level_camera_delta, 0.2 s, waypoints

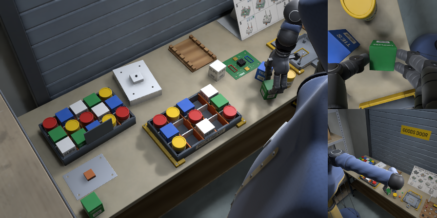R 461 1194 1056, -1 100 -1, 19 0 -98, 50, tips 0 -36 176, 15 36 178, -15 36 178. Base. Camera 1268, 0 79 61, 100 0 0

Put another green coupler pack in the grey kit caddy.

R500499500500500500485t500510498i500492499m500492499 B500500500
